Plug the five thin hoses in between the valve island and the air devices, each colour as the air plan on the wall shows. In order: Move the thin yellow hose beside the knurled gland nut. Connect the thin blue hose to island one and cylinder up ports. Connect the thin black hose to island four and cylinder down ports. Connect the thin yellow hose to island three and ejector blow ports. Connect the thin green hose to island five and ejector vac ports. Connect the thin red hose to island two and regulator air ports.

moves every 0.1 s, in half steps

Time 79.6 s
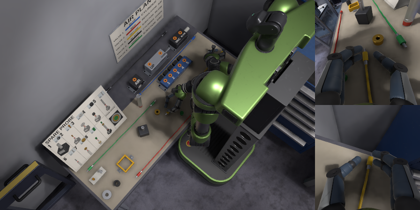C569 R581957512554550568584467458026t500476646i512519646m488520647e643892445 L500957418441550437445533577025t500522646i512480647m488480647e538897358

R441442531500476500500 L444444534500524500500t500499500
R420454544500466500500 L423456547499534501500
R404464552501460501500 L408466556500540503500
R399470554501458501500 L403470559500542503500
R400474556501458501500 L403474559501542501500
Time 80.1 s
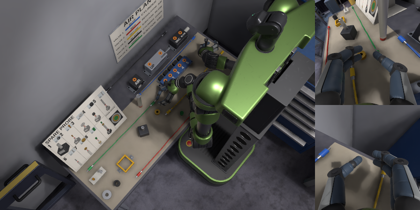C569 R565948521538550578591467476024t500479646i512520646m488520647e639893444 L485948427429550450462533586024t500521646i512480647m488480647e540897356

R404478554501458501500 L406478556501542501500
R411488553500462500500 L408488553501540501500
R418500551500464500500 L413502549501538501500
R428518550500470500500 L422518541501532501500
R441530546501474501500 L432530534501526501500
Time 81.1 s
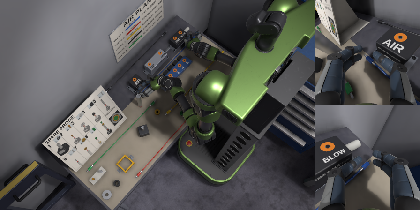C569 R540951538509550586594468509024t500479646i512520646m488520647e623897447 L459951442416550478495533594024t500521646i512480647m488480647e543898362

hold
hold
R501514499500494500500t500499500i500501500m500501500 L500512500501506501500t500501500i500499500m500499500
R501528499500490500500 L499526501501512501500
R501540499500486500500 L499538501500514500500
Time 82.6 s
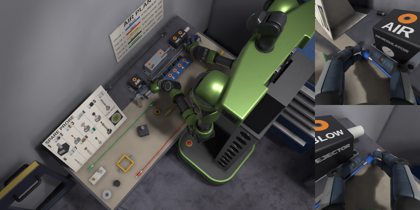C569 R540961537508550586594468509026t500478645i512521646m488521647e621897448 L458961443416550478494532595026t500522646i512479647m488479647e541898365

R508504494499512499500t500499501 L504502496500488500500
R508504494499514499500 L506502494499488499500
R508504494499514499500 L506502494499488499500
R507506496499514499500 L506502494499488499500
R508506497499512499500 L504502496500488500500
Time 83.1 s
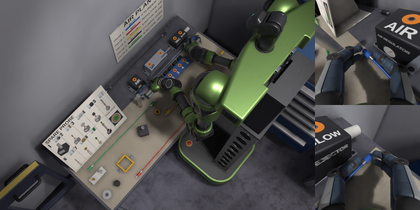C569 R540961536515550585595469501026t500477646i512521646m488521647e619898449 L459961442418550472487532594026t500522646i512479647m488479647e540898367

R510506496499512499500 L504502496500488500500
R510506496499512499500 L504502496499488499500
R510506496500512497500 L506502494499488499500
R510506496499514496500 L506502494499488499500
R510506496497514497500 L504502493499488499500
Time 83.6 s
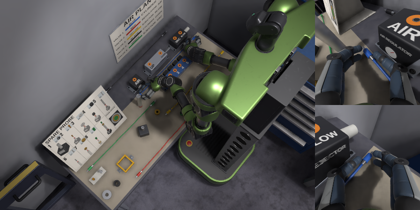C569 R541961536522549584595468494026t500477646i512521646m488521647e618898451 L460961442420550465480532593026t500522646i512479647m488479647e539898370

R510506496497514497500t500500499 L506502494499488499500
R510506496499512499500 L506502494499488499500
R508506494499512499500 L504502496500488500500
R508504494499512499500 L506502494500488500500
R508504494499512499500t500500501 L504502493500488500500
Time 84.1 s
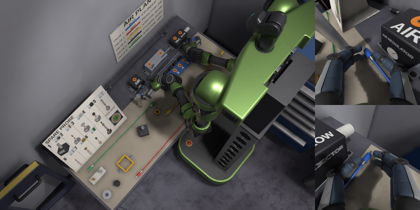C569 R542961535529550582594469486026t500478645i512521646m488521647e615898452 L460961441423550459472531591026t500522646i512479647m488479647e538898372

R508504494499512499500 L504502493499488499500
R508504497499514499500 L503502494499488499500
R508506497499514499500 L504502496499488499500t500501499
R508506497499514499500 L504502496499488499500
R510506496499512499500 L506502494499488499500
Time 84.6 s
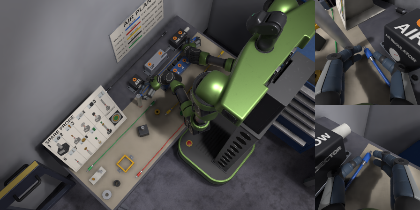C569 R542961535535550579593469479026t500478645i512521646m488521647e613898453 L461961440427550453465532588026t500523645i512479647m488479647e537898375

R510504496499512499500 L506502494499488499500
R510506496499512499500 L506502494500488500500t500500501
R510506496497514497500 L504502496500488500500
R510506496497514497500 L504502496500488500500t500499501
R510506496497514497500 L503502494499488499500
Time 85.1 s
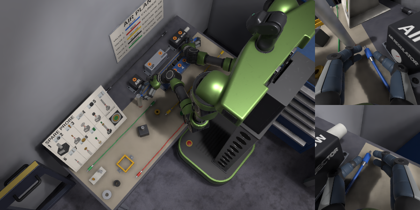C569 R543961534541550576591468472026t500478645i512521646m488521647e610898454 L461961440431550448458531585026t500522645i512479647m488479647e536898378

R510506496499512499500 L503502494499488499500
R510506496499512499500 L506502494499488499500
R510506496499512499500 L506502494499486499500
R510506496499514499500 L506502494499488499500
R510506496499514499500 L506502494499488499500
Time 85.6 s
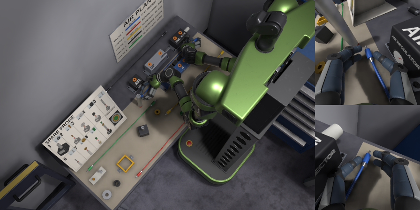C569 R544961534547550573588469464026t500478645i512521646m488521647e608898455 L462961439435550442452532582026t500522645i512479647m488479647e535897381

R510506496499514499500 L504502496500488500500
R510506496499512499500 L503502494500488500500
R508508497499512499500 L503504494500488500500
R508508497 L503504494
Lt500501501
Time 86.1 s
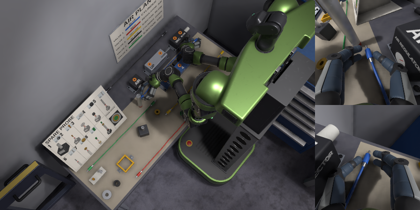C569 R544961533552550570586469459026t500478645i512521646m488521647e605898456 L463961439439550438446531578025t500521645i512479647m488479647e534897384

hold
R507508499497502497500
hold
Rt500499501 Lt500502500
hold
Rt500505500i500496500m500495500 Lt500495500i500505500m500506500
R508508497t500505500
Rt500505500i500496500m500495500 Lt500495500i500505500m500506500
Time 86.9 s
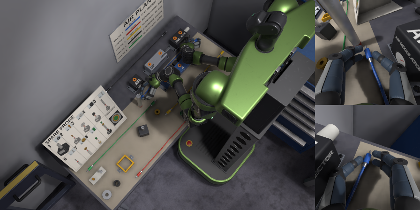C569 R544962533552550569585469458019t500482645i512518646m488518647e605898456 L463961439440550438446531578019t500518646i512482647m488483647e534897384

Rt500505500i500496500m500495500 Lt500495500i500505500m500506500
Rt500504500i500496500m500495500 Lt500495500i500505500m500506500
Rt500504500i500496500m500495500 Lt500495500i500505500m500506500
Rt500499500i500496500m500500499 Lt500501500i500505500m500501499
Ri500496500 Li500505500
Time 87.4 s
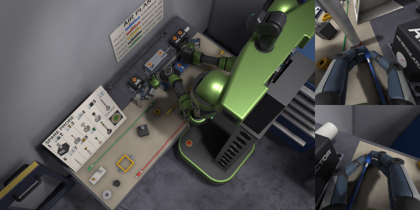C569 R544962533553550569585468458010t500486646i512513646m488514647e605898456 L463962438440550437446532578009t500514646i512489647m488487648e534897384

Ri500496500 Li500505500
Ri500496500 Li500505500
Ri500496500 Lt500491496i500506497m500508497
Ri500496500m500500501 Lt500482492i500511494m500516494
Ri500498500 Lt500479489i500512492m500518492
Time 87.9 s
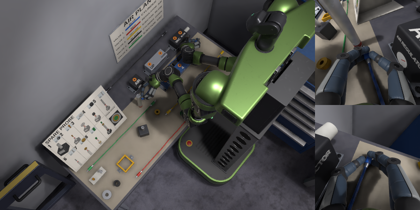C569 R545962533553550569585468458008t500486645i512507646m488516647e605898456 L463962438440550437446532578001t500511644i512498644m488486647e534897384

Rt500508497i500495497m500493497 Lt500489495i500505497m500515494
Rt500517492i500488494m500485494 Lt500495499i500499501m500514495
Rt500523488i500483491m500479491 Lt500496499
R503498497t500518490i500487493m500479490 L501494499
R503490497t500516492i500490495m500478490 L501488499t500493498i500501500
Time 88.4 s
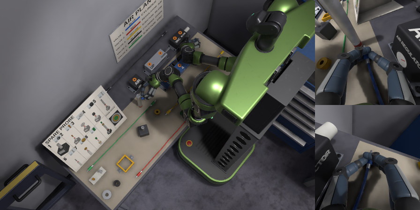C569 R545962533553550569585467458000t500493642i512498642m488516647e605898457 L463962438440550437446532578000t500510644i512500644m488486647e534897384

R503478497m500477490 L503476500
R500466497t500513494i500493497m500479491 L504466501
R499460496t500508497i500497499m500484494 L504460501
R499458496t500503499i500501500m500488495 L504460501
R499466496 L503468500
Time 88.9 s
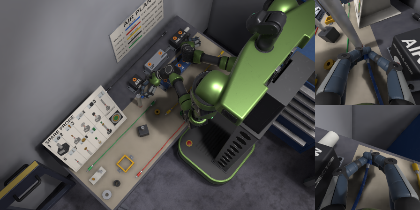C569 R545956533553550568585467458000t500491643i512499643m488515647e607898456 L463956439440550438446532578000t500510644i512500644m488486647e534897382

Rt500505499
R501490499i500499500m500488496
hold
hold
Rt500507497i500498499 Lm500515494
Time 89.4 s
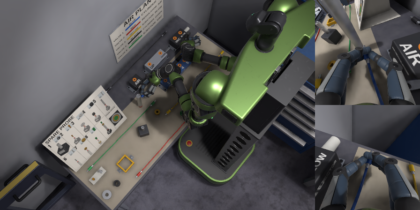C569 R544954533553550568585467458000t500490644i512500644m488515647e607898455 L463953439440550437446532578000t500510644i512500644m488486647e535897382

hold
hold
hold
R500496500 L501496499
R499486501501504507500t500511495i500495497m500484493 L500488500506498500500t500489495i500504498m500518492
R496472504501506513500t500512494i500494497m500483493 L500478503511496500500t500488494i500505497m500519491
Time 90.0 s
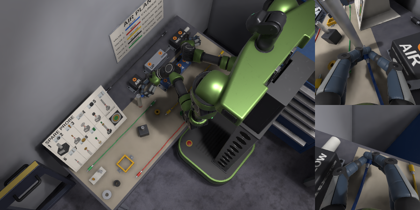C569 R544953533553550568585468458000t500491644i512499643m488515647e607898455 L463953439440550438446532578000t500510644i512500644m488486647e535897382

R493464507502510521500 L500474503520492500500t500487494i500506497m500520491
R492462509502512527500m500482493 L500472506524492501500
R490462510502514533500 L500474506530490501500
R489460511502516535500t500511495m500482492 L500474506534488503500
R487458513502518541500 L501474507540486503500
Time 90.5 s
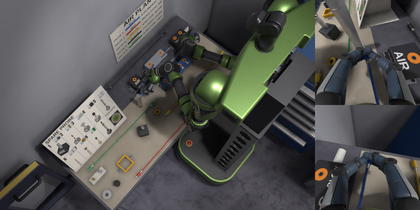C569 R542946535548559565585484450000t500492643i512498643m488515647e609898455 L463948440443560443441518579000t500509644i512502643m488486647e536898378

R485454516500520548500 L500472508544486504500
R483452517500524554500 L501468510550484504500
R480448517498526559500 L501464510552482504500
R479446516496528564500 L503460514555482504500t500488495i500504498m500521490
R477446514496528566500 L504460513557482502500
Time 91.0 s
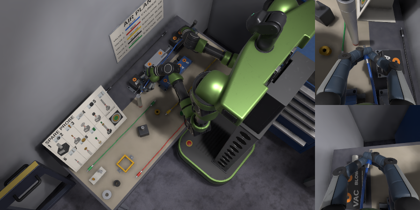C569 R538937538533575557576514437000t500492643i512498643m488515647e610898455 L463942443447575460432491573000t500509644i512502643m488486647e538898373

R475446511493528567500 L506458514557482502500
R472448509491528567500 L507458513555482504500
R466452503485528567500 L510460510552484504500
R460460495481526565500 L514466508550484504500
R446476475474524561500 L521476507545484503500
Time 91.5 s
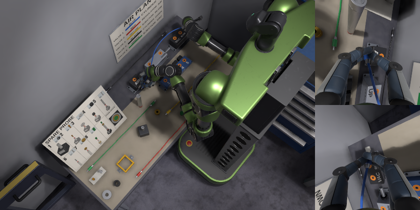C569 R531928539505588546550538422000t500492643i512498643m488515647e610898455 L465935446449585485425465556000t500510644i512502643m488486647e541898366

R430492454468518555500 L530488504541484501500
R412510427468506544500 L541504504535486496500
R396520406472494534500 L552514507534488491500
R385514395480486531500 L561512515541488484500
R379500395487484535500t500512495i500494497m500480491 L564504524551488480500
